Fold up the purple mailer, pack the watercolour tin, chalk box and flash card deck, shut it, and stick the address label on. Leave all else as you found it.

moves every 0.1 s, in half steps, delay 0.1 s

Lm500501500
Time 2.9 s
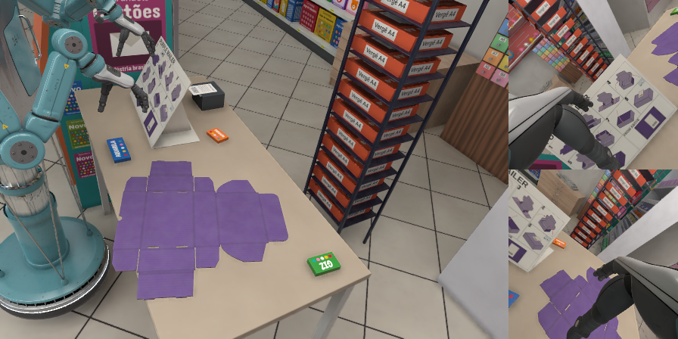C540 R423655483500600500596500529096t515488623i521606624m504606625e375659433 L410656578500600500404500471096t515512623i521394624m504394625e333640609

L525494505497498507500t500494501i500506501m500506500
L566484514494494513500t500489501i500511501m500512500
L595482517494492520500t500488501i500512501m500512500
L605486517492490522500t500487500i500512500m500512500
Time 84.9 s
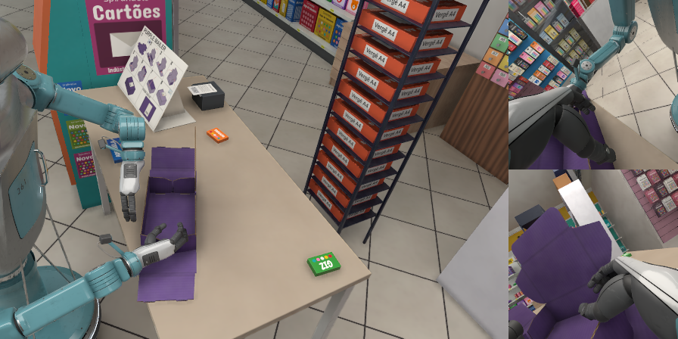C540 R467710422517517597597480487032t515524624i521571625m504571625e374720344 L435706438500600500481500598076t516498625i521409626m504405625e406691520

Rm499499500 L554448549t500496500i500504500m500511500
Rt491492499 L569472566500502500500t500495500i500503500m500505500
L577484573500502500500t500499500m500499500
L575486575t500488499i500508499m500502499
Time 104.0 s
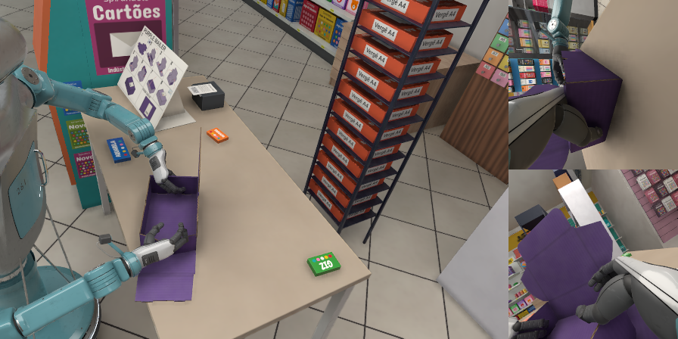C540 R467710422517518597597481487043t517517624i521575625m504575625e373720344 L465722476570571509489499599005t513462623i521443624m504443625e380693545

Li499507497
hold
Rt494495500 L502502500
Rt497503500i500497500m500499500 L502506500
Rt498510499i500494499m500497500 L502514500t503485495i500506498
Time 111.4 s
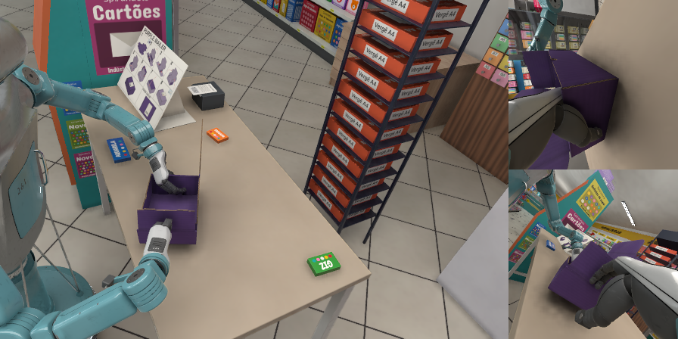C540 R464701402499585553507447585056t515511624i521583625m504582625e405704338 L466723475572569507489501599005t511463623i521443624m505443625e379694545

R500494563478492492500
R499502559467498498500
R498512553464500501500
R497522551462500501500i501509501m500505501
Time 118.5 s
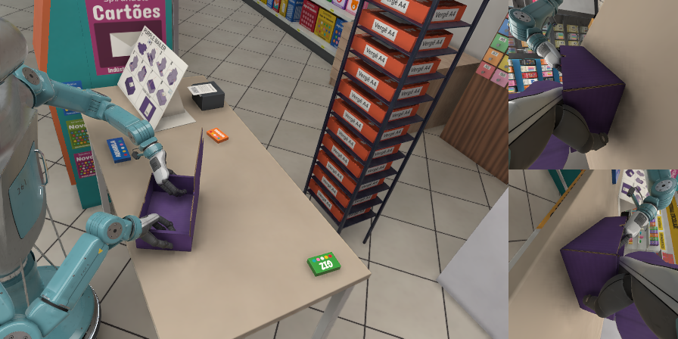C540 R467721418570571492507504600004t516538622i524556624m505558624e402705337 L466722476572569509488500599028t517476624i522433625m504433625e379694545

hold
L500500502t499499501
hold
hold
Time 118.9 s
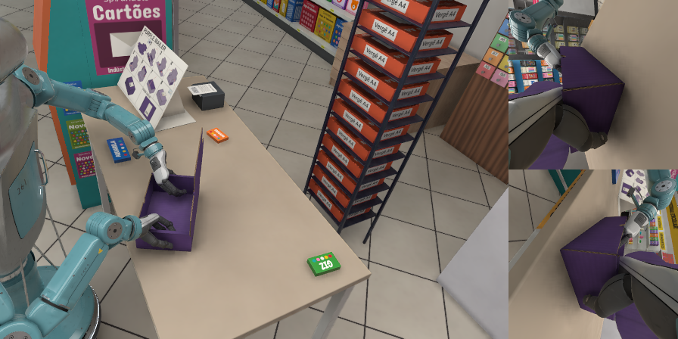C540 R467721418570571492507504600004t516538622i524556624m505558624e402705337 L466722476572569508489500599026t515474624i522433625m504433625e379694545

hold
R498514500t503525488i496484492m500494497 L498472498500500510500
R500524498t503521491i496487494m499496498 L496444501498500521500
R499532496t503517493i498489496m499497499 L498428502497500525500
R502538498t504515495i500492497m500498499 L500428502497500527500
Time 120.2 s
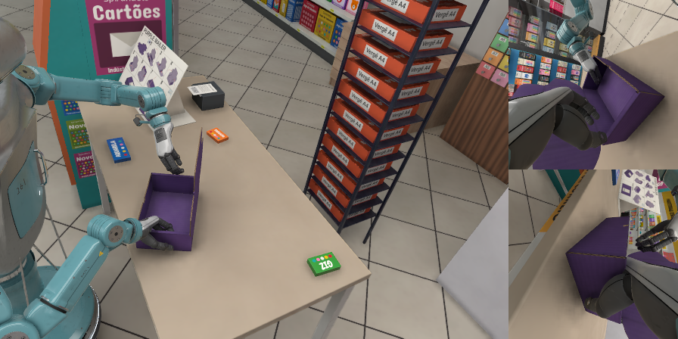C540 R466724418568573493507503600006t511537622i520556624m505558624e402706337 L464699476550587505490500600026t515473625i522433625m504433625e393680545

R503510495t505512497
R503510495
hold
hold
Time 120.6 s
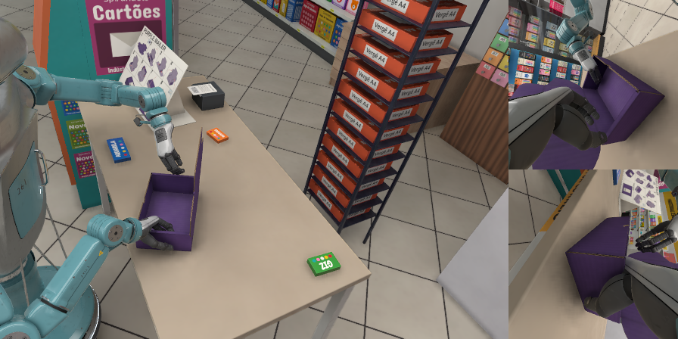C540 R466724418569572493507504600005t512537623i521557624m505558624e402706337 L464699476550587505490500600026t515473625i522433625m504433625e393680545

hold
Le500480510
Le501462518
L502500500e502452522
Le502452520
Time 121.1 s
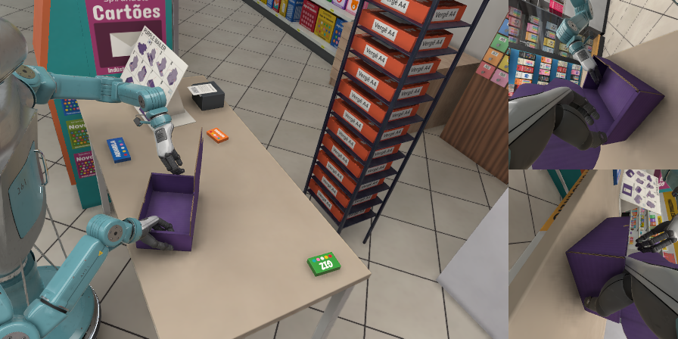C540 R466724418569572493507504600005t512538623i521557624m505558624e402706337 L464699476550587505490500600026t515473625i522433625m504433625e393677547

Le501452516
Le500458512
hold
hold
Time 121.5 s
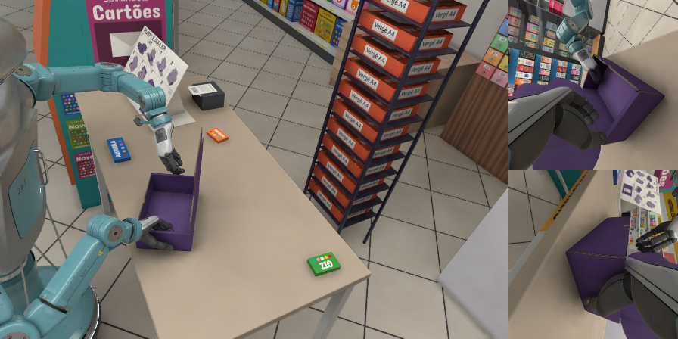C540 R466723418569572493507504600005t512538623i521557624m505558624e402706337 L464699476550586505490500600026t515473625i522433625m504433625e393667550

hold
hold
Rt503511496 L497500484498488509500t500502499i500498500m500498500
L494502467493476518500
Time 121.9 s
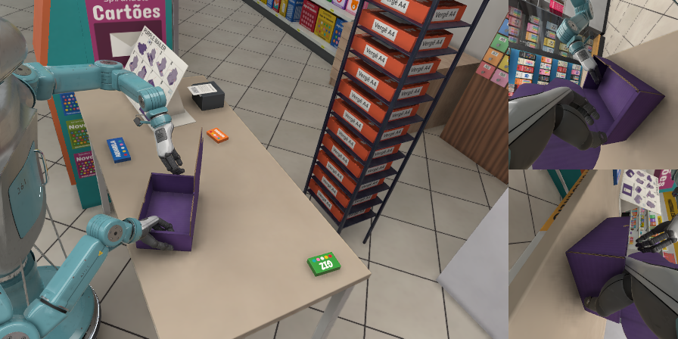C540 R466724418569572493507504600005t512538623i521557624m505558624e402706337 L464699476549587505489500599026t515473625i522432625m504433625e393666550

L492502459492470522500
L492502459492470524500
L493502461492470524500
L492504459492470524500
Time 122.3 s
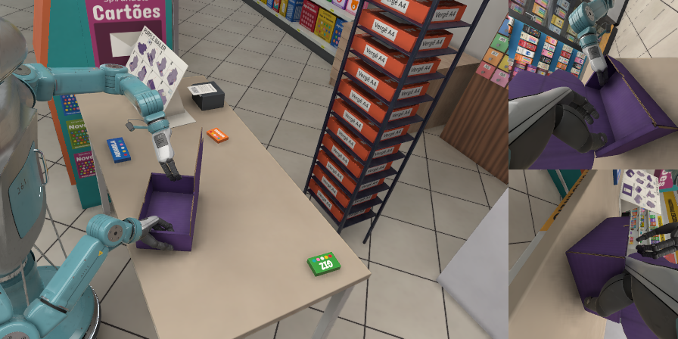C540 R466724418569572493507504600005t512538623i521557624m505558624e402706337 L461700468533594509469502595029t515475624i522431625m504431625e399667545

L492512459492470524500
L494524458490472524500
L496550456488478523500
L498576456488482523500
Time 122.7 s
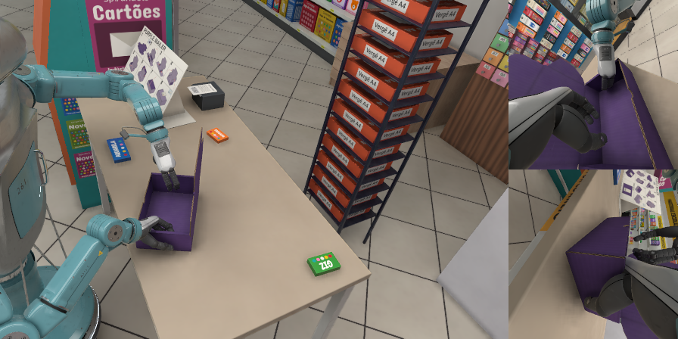C540 R466724418569572493507504600005t512538623i521557624m505558624e402706337 L459704459514599508449501586029t515475624i522431625m504431625e405669539

L498590460488486521500e505544473
L500586467489490516500
L501568482494494509500
L503548493
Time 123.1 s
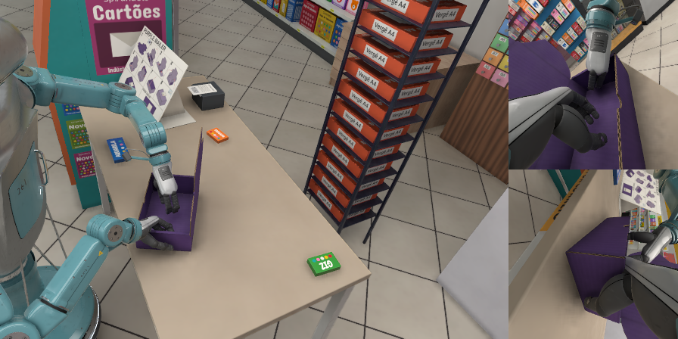C540 R466724418569572493507504600005t512538623i521557624m505558624e402706337 L458721451500600501442500581030t515475624i522431625m504431625e407677532

Rt502511496m500497499 L502538500
L500534500
L500534502
hold
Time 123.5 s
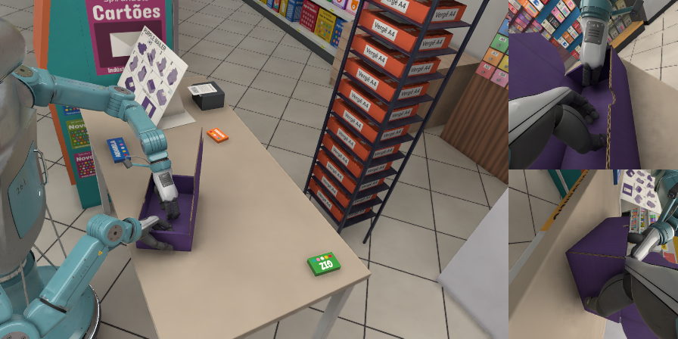C540 R466723418569572492507504600005t512538623i521557624m505558624e402706337 L458725451501600500441500581030t515477624i522431625m504431625e406680531

Lt501493500i499502500m500502500
Lt501487498i499506499m500503499
L499534504500500500500t501484497i499508499m500504499
R504504499500500500500 Lt502484497i500508498
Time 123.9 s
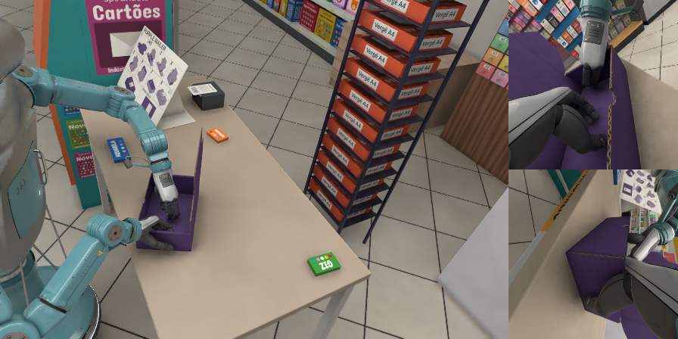C540 R466724418569572492507504600005t512538623i521557624m505558624e402706337 L458725451500600500441500581028t515476624i521434624m504434624e406680531

Lt501484497
L500532500i500502499
Lt501485497i500501500
R504504499500500502500
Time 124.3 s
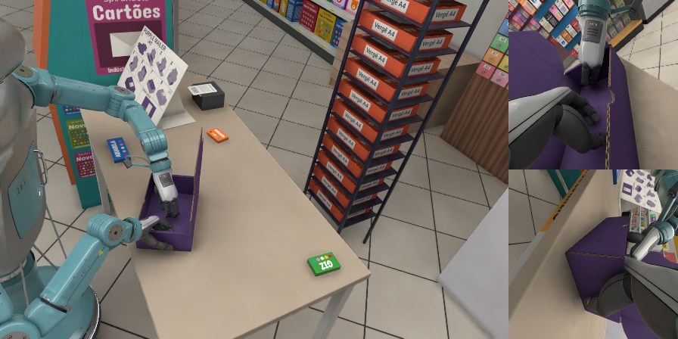C540 R466723418569572492507504600005t512538623i521557624m505558624e402706337 L458725451500600501441499581021t515474623i521440623m504436624e406680531

hold
R504504499500500500500
hold
Rt501508497i500494498m500497499 Lt501488498i500499500
Rt500502500i500498500m500499500 Lt501492499i500496501m500498500
Rt500499500i500501500m500501500 Lt501495500i500495502m500498501
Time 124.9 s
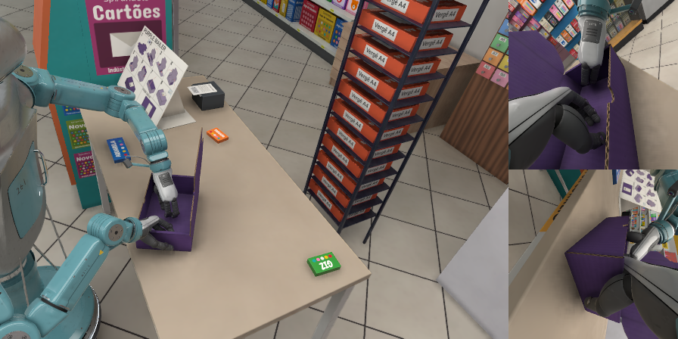C540 R466723418568573492507504600005t512537623i521557624m505558624e402706337 L458725451500600501441499581020t515473623i521441623m504436624e406680531

Rt500499500i500501500m500502500 Lt501496500i500495502m500497501
Rt500498500i500502500m500502500 Lt500502501i500492502m500496501
Rt500498500i500502500m500503500 Li500490502m500496501
Rt501494500i500505500m500505500 Li500489502m500496501
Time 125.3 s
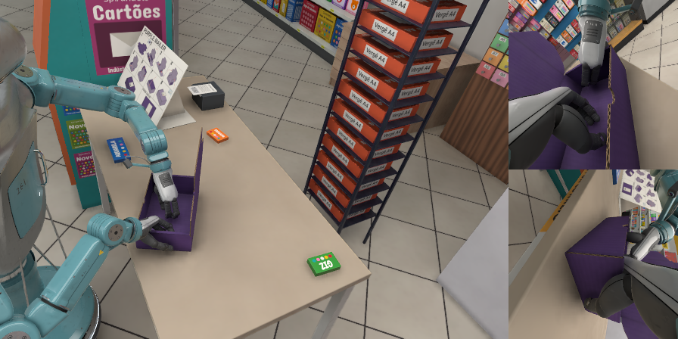C540 R466724418568573492507504600009t511536623i521559625m505560625e402706337 L458725451500600501441499581025t515475624i521438624m504433624e406680531

Rt502494500i500506500 Lt501501501i501489501m500497501
R504502499500500500500t503495501 L504502499500500500500i501490501
Rt503497501m500502500 Li501490501
Rt502498501 Lt500500501
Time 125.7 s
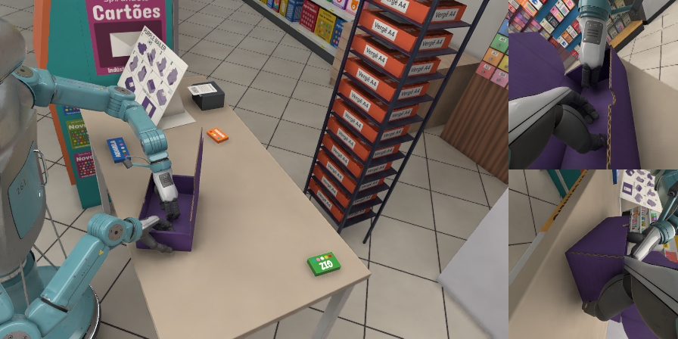C540 R466724418568573492507504600020t512530623i521564625m505565625e402706337 L458725451500600501441500581030t515476624i521432625m504431625e406680531

L498504502t500499500i500499501
Li500501501m500501500
L500506502i499503501
R500508500501498496500m500500501 L499518504i499504500
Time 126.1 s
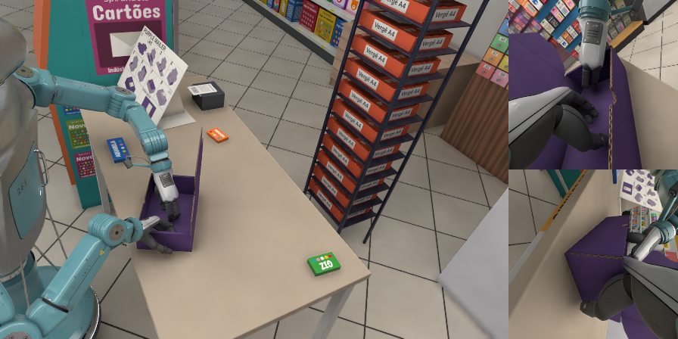C540 R466724418568573492507505600024t515528624i521566625m504566625e402706337 L459725450500600500441500581034t515476625i522425626m504429626e406680531

R500510500501498494500 L495532507i500504500
R500480500503498504500 L496536509i500504499
R498440502504498520500 L496536509503500504500i500505499
R500404502503498528500 Li500506499
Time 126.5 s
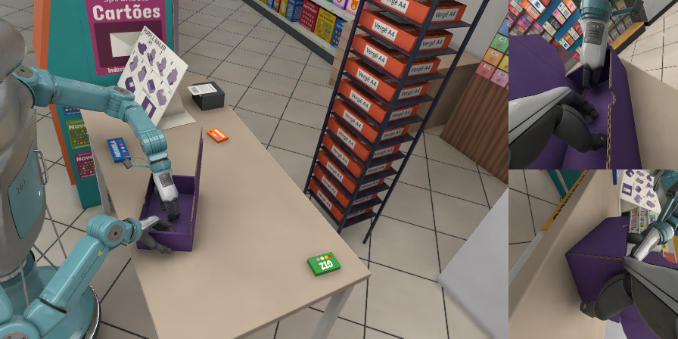C540 R466722418568573493507504600024t515528624i521566625m504567626e403705337 L459725450502600499441502581032t515476624i521427626m504430625e406681531

R498398502504500530500 Li500507499
R502416489508506529500 Li500508499
R507440472513514528500
R512466455517520525500 Li499509499
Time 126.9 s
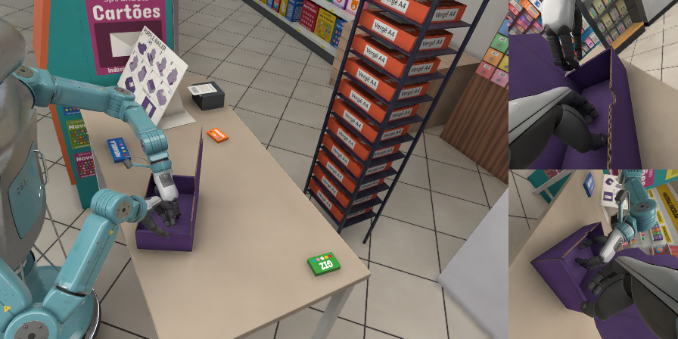C540 R465703417552585495507501600024t515528624i521566625m504566626e415696339 L459725450501600499441502581032t515476624i521427626m504430625e406681531

R516484446519524523500 Lt499500501i499509498
R518494442520526521500
R518496442520526519500
R518498442520526519500 Li500497501
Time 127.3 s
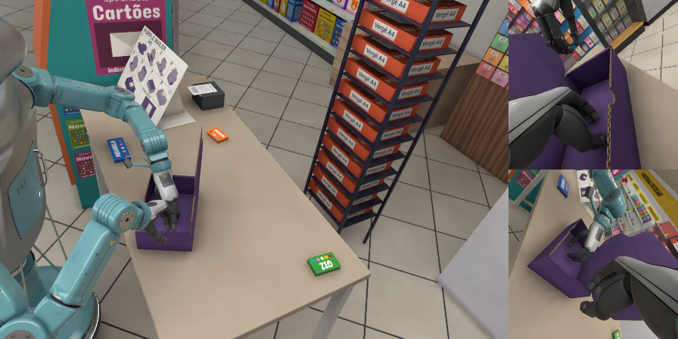C540 R466698407536593501524490597024t515528624i521566625m504566626e413694334 L458725451500600499441501581026t515474624i521436624m504430625e406681531

R518498442520528521500e470504473 Lt500503501i501495501
R525498447522526520500 Lm500501500
R536498453522524520500 Li500497500
R560498470522522520500 Li500497501
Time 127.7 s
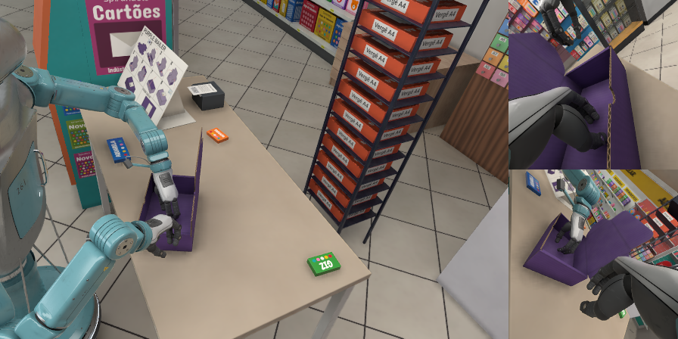C540 R469697395524597510544480588024t515528624i521566625m504566626e407695328 L458725451500600500441500581027t515474624i521433625m504430625e406681531

R586498492524518522500 Lt499504501
R603500505528516521500 Li500497501
R603502509528516519500
R572502507519510513500 Lt499504501
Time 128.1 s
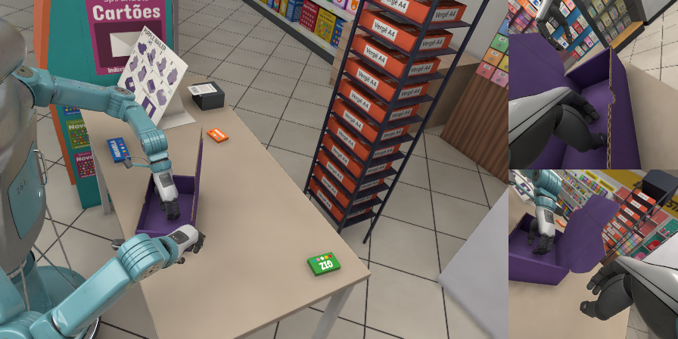C540 R484697392510596526559473576024t515528624i521566625m504566626e413693333 L458725450500600500441500581028t515474624i521432625m504431625e406681531

R534502506507504505500 Lt499505502i500496501
hold
hold
Lt500506501
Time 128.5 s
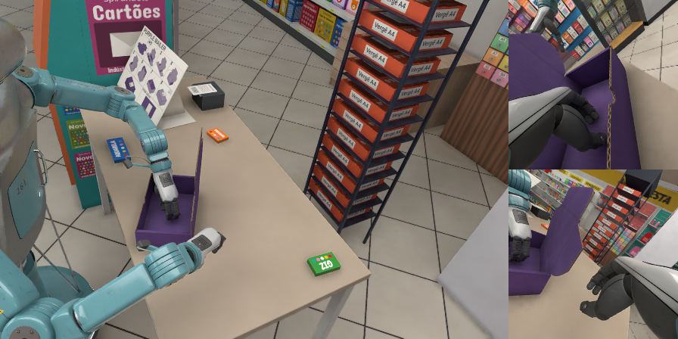C540 R493696393506594533564470571024t515528624i521566625m504566626e418692338 L458725451500600500441500581028t515474624i521432625m504431625e406681531

Li501496500
Lt500507501
R504504499
Lt499507501
hold
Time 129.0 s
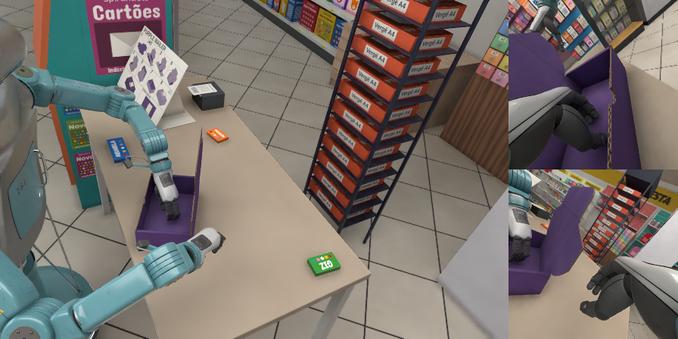C540 R493697393507594533564470571024t515528624i521566625m504566626e418692338 L459725450500600500441500581029t515474624i522430625m504431625e406681531

R504502501 Lt499508501i500498501
Lm500499500
Li499498501
R503502506t500505500i500497501m500495500
R503502518m500494500
R504502530t500505500i500495500m500494500 Lt500507502
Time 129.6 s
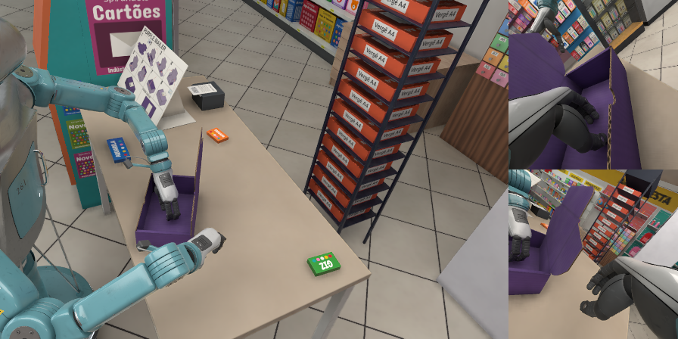C540 R494697393507594533564470571023t515528624i521566625m504566626e418692338 L459725450500600499441501581030t515475624i521431625m504431625e406681531

R502502534t500505500i500493500m500494500
R503502536t500504500i500494500m500494500 Lt500508502
R503502536t500504500i500494500m500494500
R502502534t500505500i500493500m500494500 L498536509
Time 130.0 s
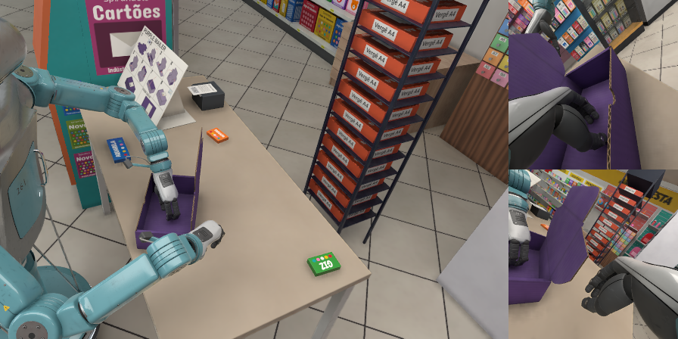C540 R493697400507594533564471571008t515535624i521558626m504557626e419692341 L458725450500600500441501581029t515475624i521431626m504430625e406681531

R496502533t500505500i500493499m500495499
R483502528t500505500i500495499
R464504515t500502499i500497499 Li500497500
R450504505t501512495i499491497m500495498 Lt500509501
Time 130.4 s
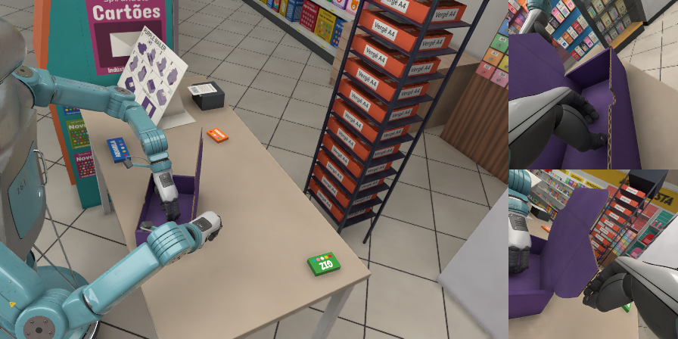C540 R492696407507594533564470571000t515540625i521551626m505551625e420693344 L459725450500600500442500581029t515475624i521431626m504430625e406681531

R446502504t503524489i498483492m500491496
R449502510498498500500t503522491i498485493m500493497
R450502517495498497500t503513495i499491496m500497498 Li500499501
R452502527490498490500t502503499i499498499m501500500 Lt500509502
